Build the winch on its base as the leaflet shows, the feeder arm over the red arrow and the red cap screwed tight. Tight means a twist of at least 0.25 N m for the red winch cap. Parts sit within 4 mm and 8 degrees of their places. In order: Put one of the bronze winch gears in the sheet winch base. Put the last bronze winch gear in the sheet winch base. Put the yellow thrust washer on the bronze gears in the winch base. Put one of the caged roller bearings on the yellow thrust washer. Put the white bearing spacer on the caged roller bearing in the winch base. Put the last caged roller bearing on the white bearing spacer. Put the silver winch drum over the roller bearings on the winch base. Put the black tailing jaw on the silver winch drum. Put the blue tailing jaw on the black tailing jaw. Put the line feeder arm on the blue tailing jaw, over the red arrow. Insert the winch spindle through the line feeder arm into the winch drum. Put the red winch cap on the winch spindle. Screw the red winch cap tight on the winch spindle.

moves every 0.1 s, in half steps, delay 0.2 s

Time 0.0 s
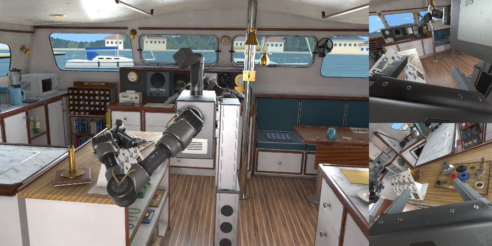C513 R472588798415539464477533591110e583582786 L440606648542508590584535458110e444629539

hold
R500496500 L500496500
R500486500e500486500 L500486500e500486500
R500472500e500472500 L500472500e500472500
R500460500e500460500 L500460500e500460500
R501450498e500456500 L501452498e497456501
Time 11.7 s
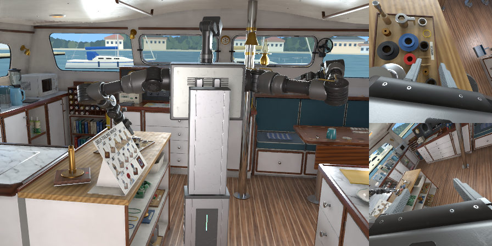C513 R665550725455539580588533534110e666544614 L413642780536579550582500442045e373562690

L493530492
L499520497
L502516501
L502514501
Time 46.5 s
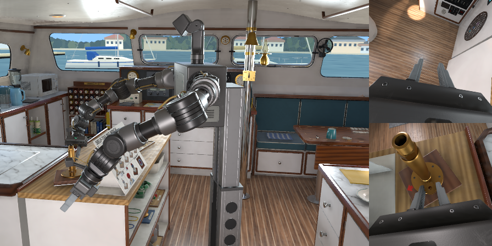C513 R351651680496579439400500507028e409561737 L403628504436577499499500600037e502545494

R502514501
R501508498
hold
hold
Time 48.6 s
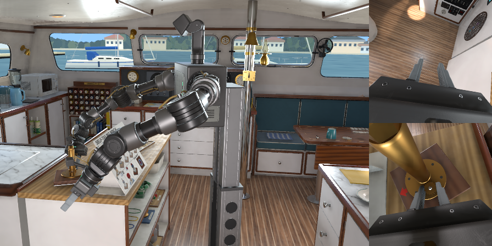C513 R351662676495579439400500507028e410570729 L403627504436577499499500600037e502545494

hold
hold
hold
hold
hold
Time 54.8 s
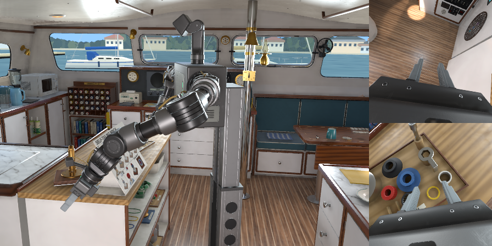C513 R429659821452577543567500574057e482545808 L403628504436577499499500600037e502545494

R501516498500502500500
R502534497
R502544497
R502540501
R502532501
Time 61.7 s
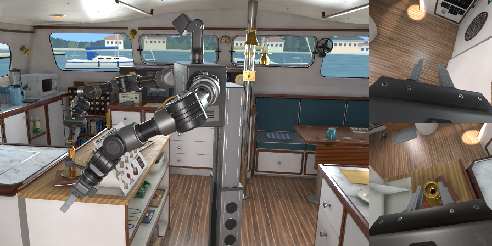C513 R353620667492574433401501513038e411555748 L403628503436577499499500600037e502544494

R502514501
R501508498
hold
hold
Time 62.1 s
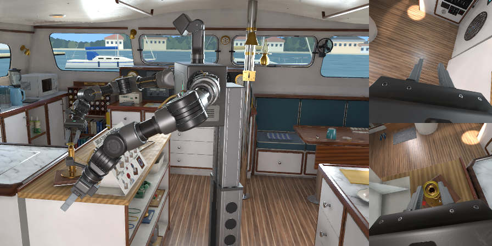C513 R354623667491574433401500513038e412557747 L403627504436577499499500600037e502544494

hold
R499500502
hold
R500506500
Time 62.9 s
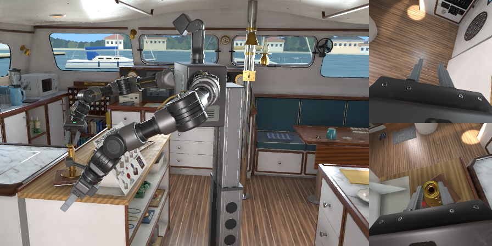C513 R353625667491574433401500513038e412558746 L403628504436577499499500600037e502544494

R500518500
R500510500
R500506500
R500506500
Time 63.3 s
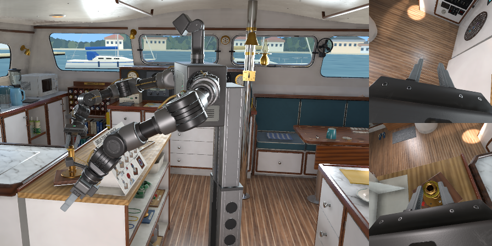C513 R353630667491574433401500513038e412560745 L403628504436577499499500600037e502544494

R502506501
R502516501
R500534500
R500546500
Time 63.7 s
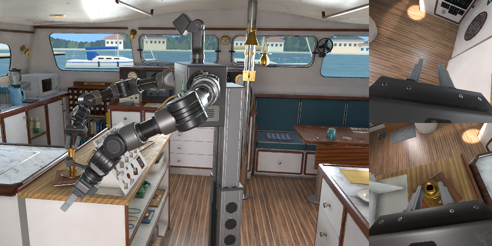C513 R353631667491574433401500513038e412561745 L403627504436577499499500600037e502544494

R500552500
R500552500
R500556500
R500554500
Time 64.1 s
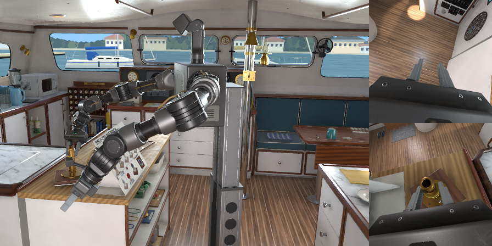C513 R353641667491574433401500513038e412565742 L403628504436577499499500600037e502544494

R500554500
R500548500
R500540500
R500528500
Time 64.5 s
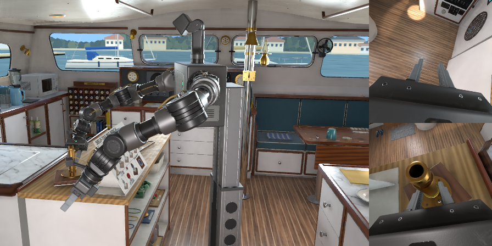C513 R353652667491574433401500513038e413571737 L403628504436577499499500600037e502544494

R500518500
hold
R502504501
hold
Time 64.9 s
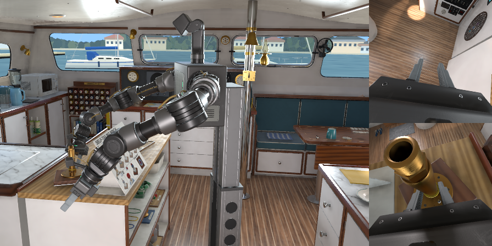C513 R353657667491574433401500513038e413575733 L403627504436577499499500600037e502544494

hold
R500504500501500498518
hold
hold
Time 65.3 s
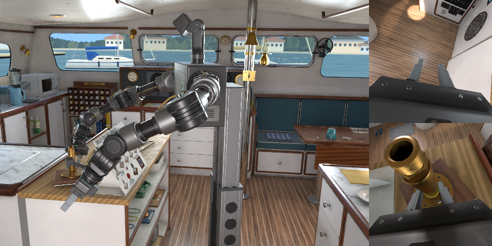C513 R353657667491573433401500513038e413575733 L403628504436577499499500600037e502544494

hold
R500500500
hold
hold
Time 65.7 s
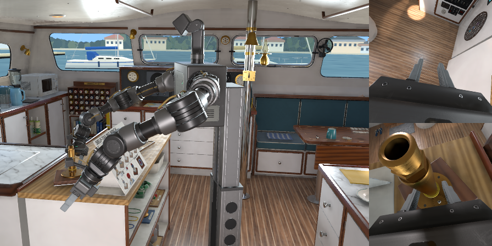C513 R353658667492574433401501513056e413575733 L403628504436577499499500600037e502544494

hold
hold
R502480524
R507464551500504500500
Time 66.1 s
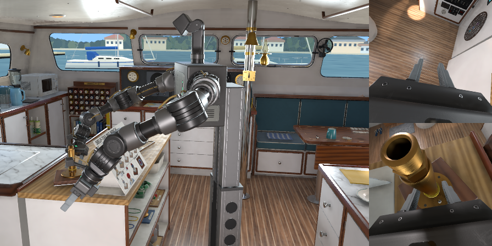C513 R354658667491574433401501513056e413575733 L403627504436577499499500600037e502544494

R512470579500518500500
R521494595500528500500
R523514604500536500500
R520522600500538500500
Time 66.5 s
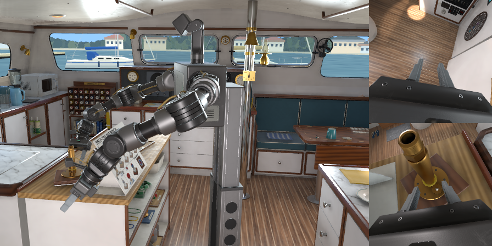C513 R355653678486574434402501521056e416572745 L403628504436577499499500600037e502544494

R521526595501538498500
R522524594501538498500
R527522597503540499500
R531516597502540501500
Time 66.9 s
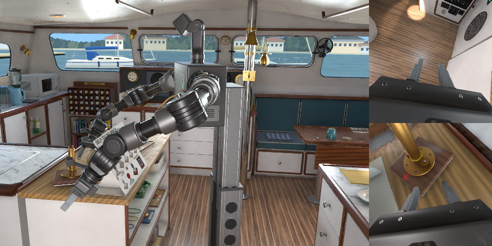C513 R360657699470575441411501546056e428576766 L403627504436577499499500600037e502544494

R535510599500540500500
R539506597501538498500
R543500597501538498500
R547492594501538498494
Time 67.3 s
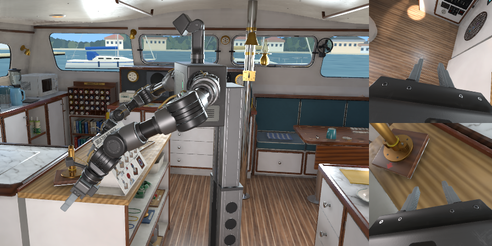C513 R366660719455576453428500570056e441576780 L403627504436577499499500600037e502544494

R553486596501540498500
R557482593500540500500
R558480594500540500500
R558480594501538498500
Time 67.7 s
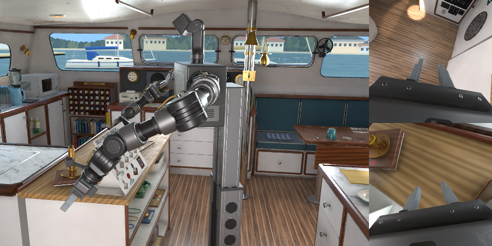C513 R376658739445577468450501587050e455570792 L403628504436577499499500600037e502544494

R558480594499538497500
R560478595501540498500
R558478594501540498500
R561478594501540498500
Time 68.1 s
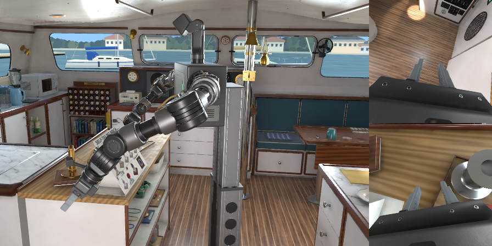C513 R389654759439577484476501597050e467560801 L403628504436577499499500600037e502544494

R561480594501538498500
R563480595501538498500
R561480594501538498500
R561482594501538498500
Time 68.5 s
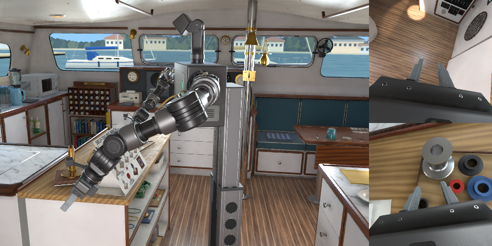C513 R401649778438578503505500600050e475548806 L403627504436577499499500600037e502544494

R559502590501534498500
R553524580501528498500
R538536554500518500500
R520536530
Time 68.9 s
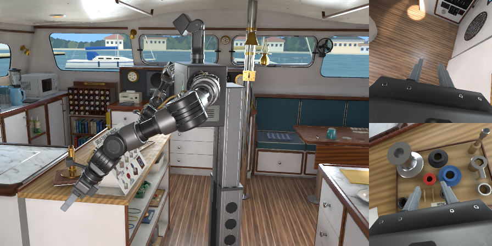C513 R414648797441579518529500596050e481539807 L403628504436577499499500600037e502544494

R507530511
R501522503
R501516498
R501514498
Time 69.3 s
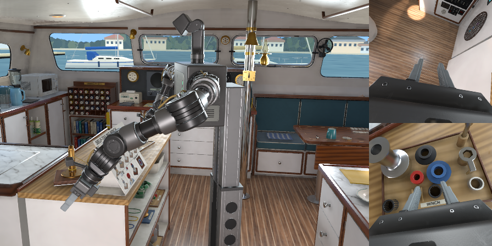C513 R417655803442579521535500594050e480542807 L403627504436577499499500600037e502544494

hold
R500504500
hold
hold
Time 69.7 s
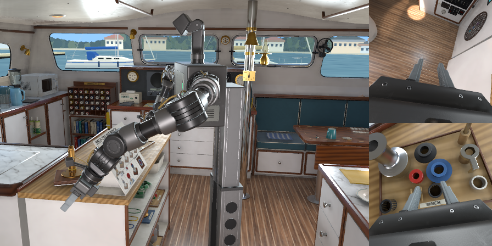C513 R417657802442579521535500594050e479544807 L403628504436577499499500600037e502544494

R505494507500508500506
R508488514500514500500
hold
hold
R499506502
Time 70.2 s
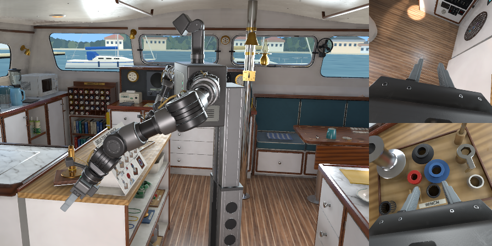C513 R418656804443579524539500592056e480543807 L403628504436577499499500600037e502544494

R499510502
hold
hold
hold
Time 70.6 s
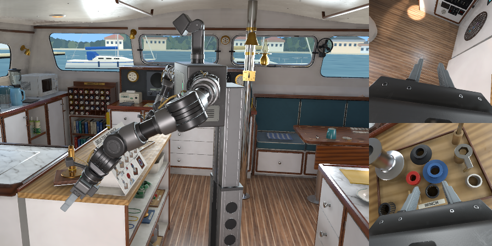C513 R418657805444579525540500592056e480544807 L403628504436577499499500600037e502544494

R501518498
R501536498
R501546498
R500540500
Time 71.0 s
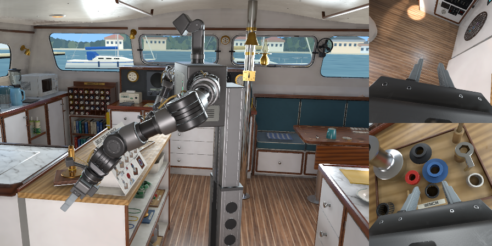C513 R418659804444579525540500592056e479545807 L403628504436577499499500600037e502544494

R500532500
R503522499
R501512498
R500506500
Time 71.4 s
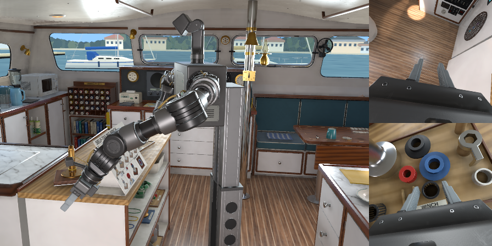C513 R418667804443579525540500592056e477553806 L403627504436577499499500600037e502544494

hold
hold
R500500500500502500473
hold
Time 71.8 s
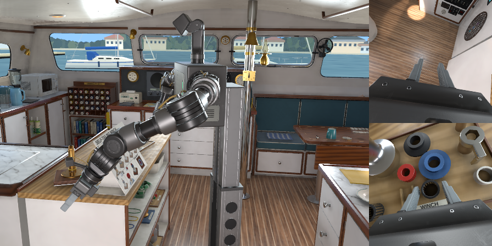C513 R418668804444579525540500592056e477554805 L403628504436577499499500600037e502544494

hold
hold
hold
hold
